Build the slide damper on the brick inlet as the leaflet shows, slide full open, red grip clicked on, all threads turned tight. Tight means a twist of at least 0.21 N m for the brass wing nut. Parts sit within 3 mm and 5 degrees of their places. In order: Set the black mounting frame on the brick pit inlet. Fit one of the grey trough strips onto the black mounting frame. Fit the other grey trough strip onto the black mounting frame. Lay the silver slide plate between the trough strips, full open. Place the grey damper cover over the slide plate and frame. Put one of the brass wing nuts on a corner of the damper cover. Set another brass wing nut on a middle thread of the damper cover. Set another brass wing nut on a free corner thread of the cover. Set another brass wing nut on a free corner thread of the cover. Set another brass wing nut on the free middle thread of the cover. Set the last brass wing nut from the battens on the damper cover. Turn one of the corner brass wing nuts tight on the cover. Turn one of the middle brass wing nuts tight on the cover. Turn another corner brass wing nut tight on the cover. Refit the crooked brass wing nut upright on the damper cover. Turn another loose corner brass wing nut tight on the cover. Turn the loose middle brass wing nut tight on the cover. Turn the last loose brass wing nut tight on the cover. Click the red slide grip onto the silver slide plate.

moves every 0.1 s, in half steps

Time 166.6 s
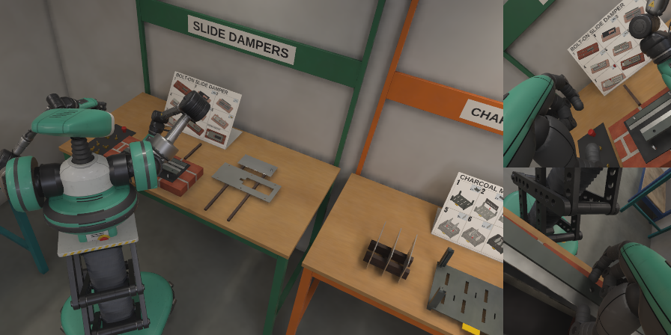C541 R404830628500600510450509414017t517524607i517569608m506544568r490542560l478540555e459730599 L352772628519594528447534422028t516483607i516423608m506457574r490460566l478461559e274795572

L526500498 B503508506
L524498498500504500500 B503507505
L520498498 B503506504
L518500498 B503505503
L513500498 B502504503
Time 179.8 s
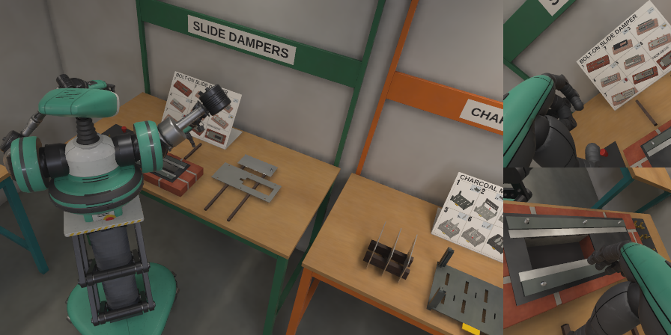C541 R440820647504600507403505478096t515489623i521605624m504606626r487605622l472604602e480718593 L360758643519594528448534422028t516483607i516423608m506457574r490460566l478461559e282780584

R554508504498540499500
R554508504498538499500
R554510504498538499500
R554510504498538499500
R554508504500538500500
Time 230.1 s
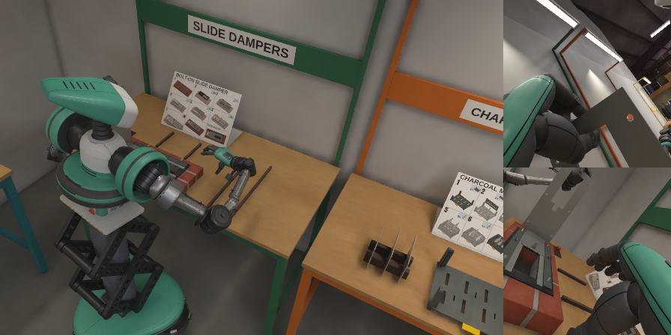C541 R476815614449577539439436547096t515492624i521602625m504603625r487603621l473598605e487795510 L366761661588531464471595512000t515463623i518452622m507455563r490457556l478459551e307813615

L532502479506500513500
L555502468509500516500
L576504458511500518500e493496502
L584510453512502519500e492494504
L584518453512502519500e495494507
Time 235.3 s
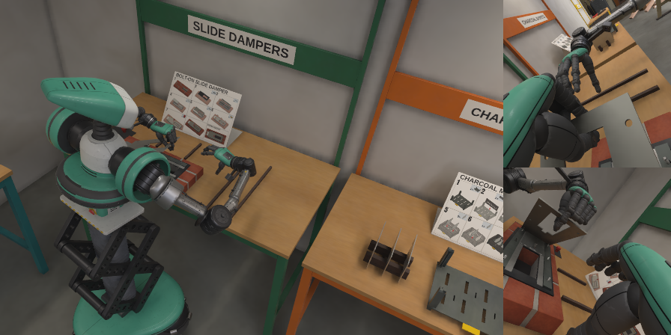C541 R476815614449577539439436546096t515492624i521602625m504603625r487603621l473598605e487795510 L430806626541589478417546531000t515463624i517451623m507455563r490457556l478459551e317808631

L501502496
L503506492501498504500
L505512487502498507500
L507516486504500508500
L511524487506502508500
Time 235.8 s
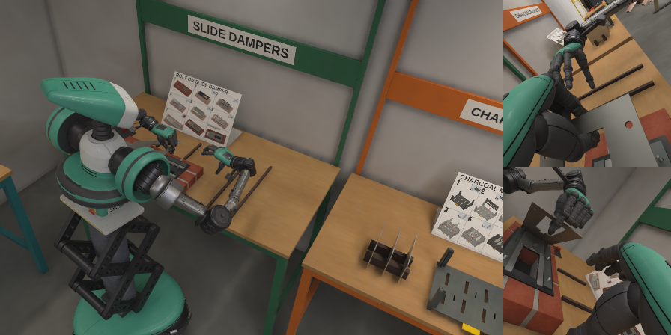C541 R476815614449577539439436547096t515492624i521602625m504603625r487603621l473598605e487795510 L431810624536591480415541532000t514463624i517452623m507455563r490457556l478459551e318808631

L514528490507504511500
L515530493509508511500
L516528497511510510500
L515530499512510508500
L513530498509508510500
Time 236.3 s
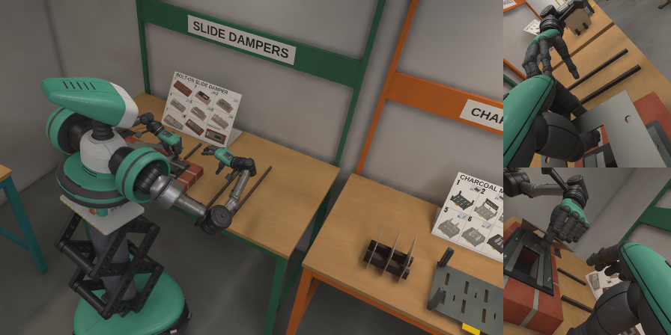C541 R476815614449577539439436547096t515492624i521602625m504603625r487603621l473598605e487795510 L435819623527595485414530541000t515463624i517452623m507455563r490457556l478459551e324808633

L510532497509506511500
L508534494509506511500
L506538496509504511500
L504536495508502513500
L503528497507500511500
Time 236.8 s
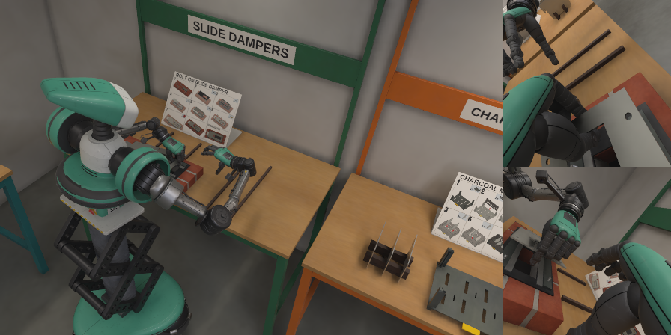C541 R476815614449577539439436547096t515492624i521602625m504603625r487603621l473598605e487795510 L437829623515599492413517546000t516463624i517451623m507455563r490457556l478459551e329809634

L503516499504500506500
L500506500
hold
L498498499
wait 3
L500502500501500503500
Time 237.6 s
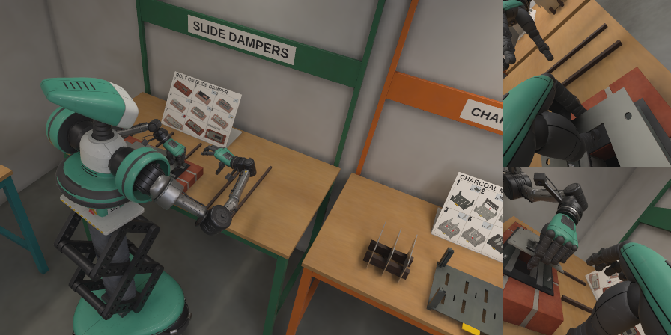C541 R476815614449577539439436547096t515492624i521602625m504603625r487603621l473598605e487795510 L437831622513599493413515546000t516463624i517451623m507455563r490457556l478459551e330809634

L500506500502500505500
L502512501502502505500
L502516501502502505500
L502516501502500505500
L502510501503500503500
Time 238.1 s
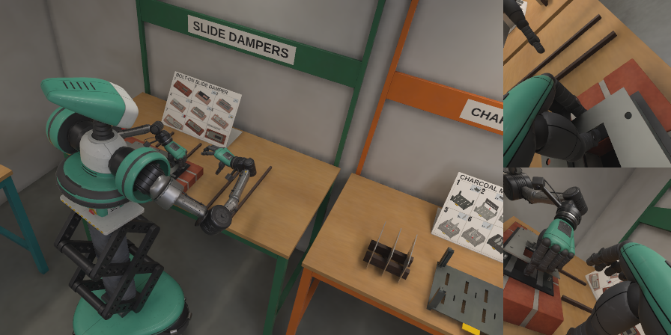C541 R476815614449577539439436546096t515492624i521602625m504603625r487603621l473598605e487795510 L437835623508600495412510547000t516463624i517451623m507455563r490457556l478459551e332809634

L501504498501500503500
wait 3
L500500500
Lt500491497i501508496
Lt500497499i500503499
Lt500501500i500499500
Lt500502500i500499500
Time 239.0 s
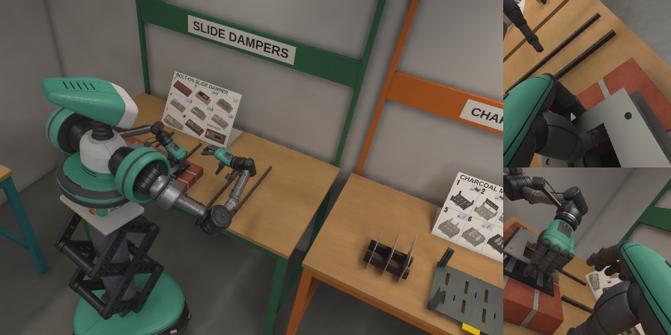C541 R476815614449577539439436546096t515492624i521602625m504603625r487603621l473598605e487795510 L437835623507600496412509547000t516463624i517450624m507455563r490457556l478459551e333809634

Lt500502500i500499500
L500500500t500503500i500498500
Lt500507501i499494500m500500502r500501501l500501501
Lt499515501i498484501r500503503l501502503
Lt499519501i498478501m500501507r500502506l501502505
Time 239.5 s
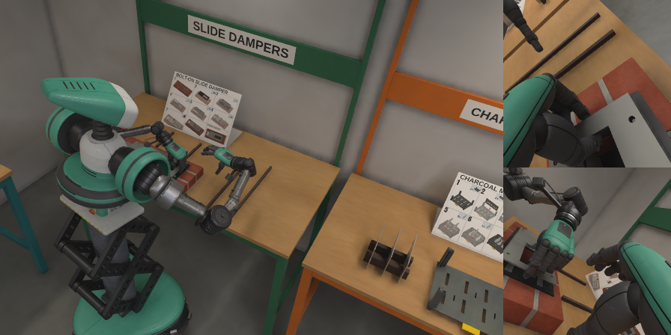C541 R476815614449577539439436546096t515492624i521602625m504603625r487603621l473598605e487795510 L437836623507600495412509547010t515472624i516439625m507455564r490459557l478460552e333809634

Lt500514499i499482499m499501504r500501504l500501503
Lt500504500i500493500m499501507r500500503l500500502
Lt500497500i500501501m500500505r500500502l500500502
Lt500495500i500504501m500500505
Lt500496500r500500502
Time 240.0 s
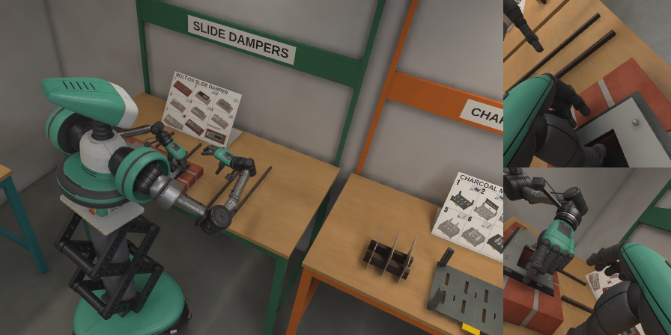C541 R476815614449577539439436546096t515492624i521602625m504603625r487603621l473598605e487795510 L437835623508600495412509547025t515481624i515426625m506457573r490460563l478461557e333809634

Li500502500r500500502l501500502
Lr500500502
L500498500r500500502
L500486500l500500501
L500470500
L500448500
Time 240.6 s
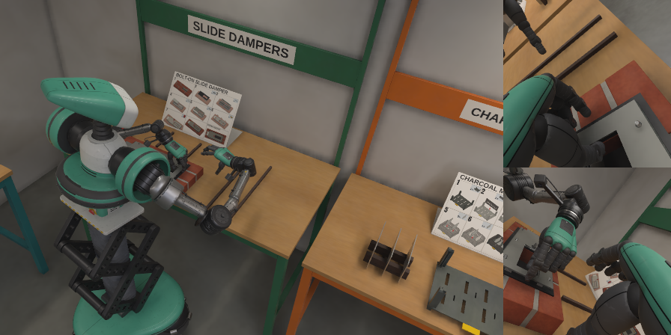C541 R476815614449577539439436546096t515492624i521602625m504603625r487603621l473598605e487795510 L437832623507600496412509547021t515479624i515428625m506457574r490460566l478461559e333809635

L500434500
L500442500
L500460500
L500480500500500500500
hold
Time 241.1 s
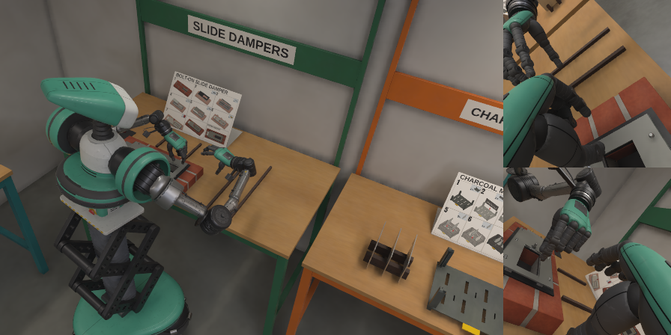C541 R476815614449577539439436546096t515492624i521602625m504603625r487603621l473598605e487795510 L437821623508600496412509547021t515479624i515428625m506457574r490460566l478461559e336806638

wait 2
Lt500501500i500499500
Lt500508502i500490502
Lt500520501i500478501
Lt500528499i500472498
Lt500525497i500478496
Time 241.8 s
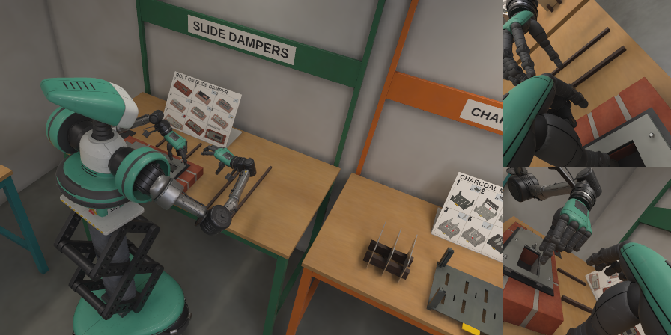C541 R476815614449577539439436546096t515492624i521602625m504603625r487603621l473598605e487795510 L437820623508600496412509547050t515497626i515407627m506457574r490460566l478461559e336806638

hold
hold
hold
hold
hold
B497503496
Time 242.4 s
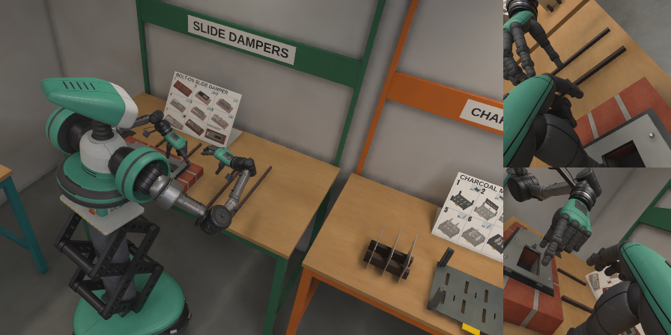C541 R476815614449577539439436547096t515492624i521602625m504603625r487603621l473598605e487795510 L437820623508600496412509547071t515512623i515395623m506457574r490460566l478461559e336806638

B492509490
B486516482
B481523474
B476529467
B472534462
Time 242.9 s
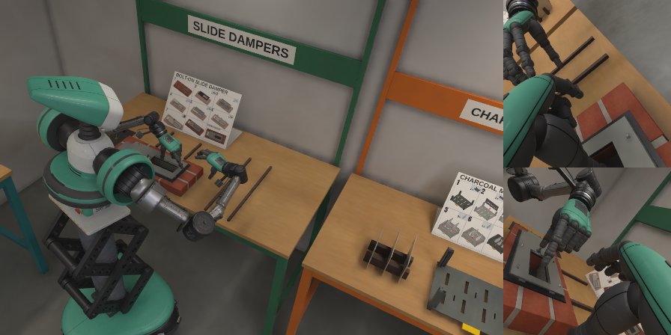C541 R467815605452577543443436552096t515492624i521602625m504603625r487603621l473598605e472795502 L430820617507600495417509555071t515512623i515395623m506457574r490460566l478461559e331806641

B469537458
L498498499 B467540455
B466542453
B465543452
B465543452
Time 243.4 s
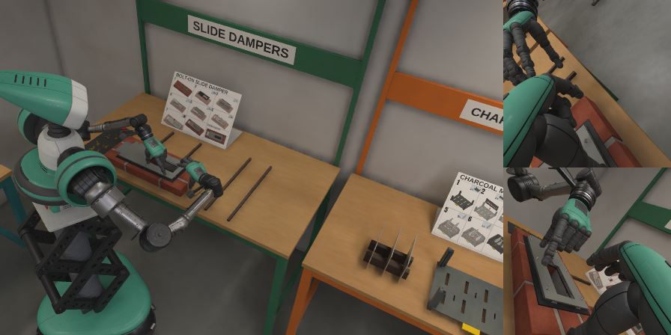C541 R448815589460577551453436561096t515492624i521602625m504603625r487603621l473598605e436795487 L413820607506600494427509568071t515512623i515395623m506457574r490460566l478461559e320806647

B467541453
B469538457
B472534461
B475530466
B480524472
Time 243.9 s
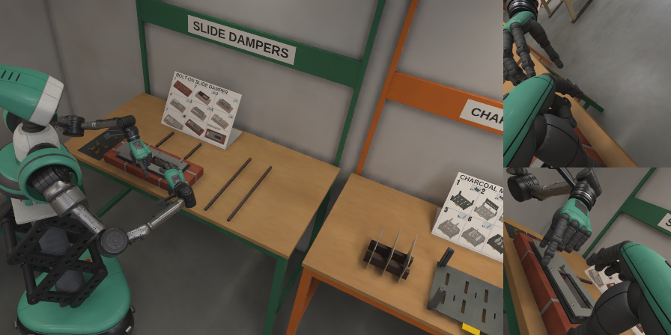C541 R429815578468577556462436567096t515492624i521602625m504603625r487603621l473598605e401795479 L397820602506600493438509578071t515512623i515395623m506457574r490460566l478461559e312806655

B485518480
B490511487
hold
hold
hold
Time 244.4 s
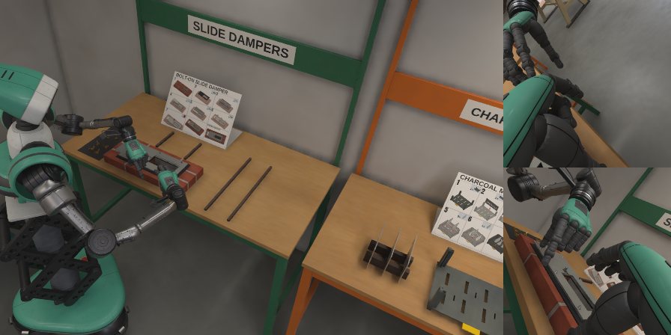C541 R425815576470577557465436568096t515492624i521602625m504603625r487603621l473598605e391795478 L394820600505600493440509580071t515512623i515395623m506457574r490460566l478461559e309806657

R503500499
hold
hold
hold
hold
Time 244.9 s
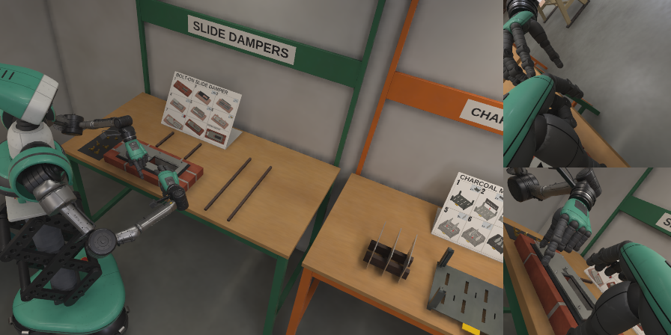C541 R425815576470577557464436568096t515492624i521602625m504603625r487603621l473598605e391795478 L394820601505600493440509580071t515512623i515395623m506457574r490460566l478461559e309806657

hold
hold
hold
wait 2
R500492500e501490498 L500494500
R500478500e504468495 L500478500e499474504
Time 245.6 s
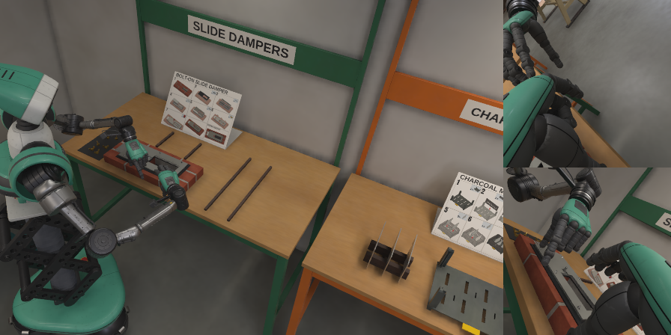C541 R426814576470577557465436568096t515492624i521602625m504603625r487603621l473598605e391795477 L394819600505600493440509580071t515512623i515395623m506457574r490460566l478461559e309805657

R498460499501500498500e504448495 L500460500501500498500e498454506
R498450499e504440495 L498448499e497444503
R498446499e503438497 L498446499e499444502
R500452500e503444499 L500454500e498448499
R500462500e499450502 L500462500e496452499
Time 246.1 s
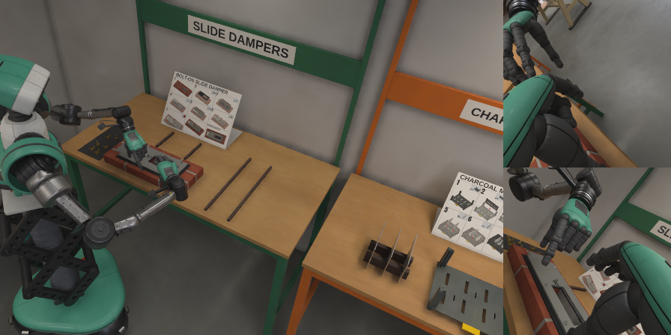C541 R425801576471577557464436568096t515492624i521602625m504603625r487603621l473598605e392780476 L394806600506600493441509580071t515512623i515395623m506457574r490460566l478461559e309792658

R500464500e499452502 L500464500e494454498
R500468500e499452504 L500466500e494454498
R500478500e499458504 L500478500499500502500e492460497
R499494502499500502500e501476504
R500502500
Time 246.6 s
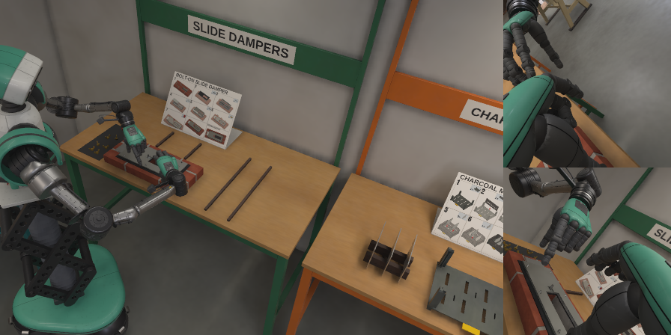C541 R425795576470577557465436568096t515492624i521602625m504603625r487603621l473598605e392769477 L394801600505600493440509580071t515512623i515395623m506457574r490460566l478461559e308781658

R500502500
hold
hold
L498498499
hold
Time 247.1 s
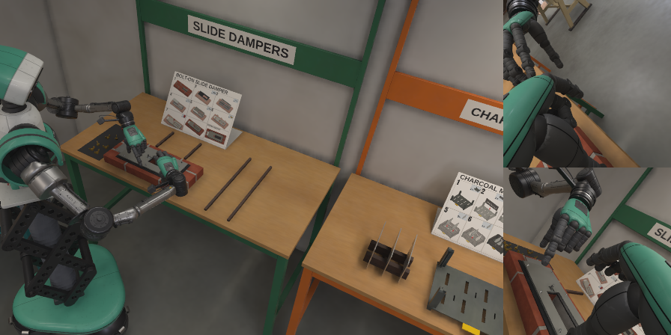C541 R425795576470577557465436568096t515492624i521602625m504603625r487603621l473598605e392769477 L394801600505600493441509580071t515512623i515395623m506457574r490460566l478461559e308782658

hold
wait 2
L499498502
L499494504498496499500e494506498
L499490510494490498500e487514494
L499486516492486497500e481520489
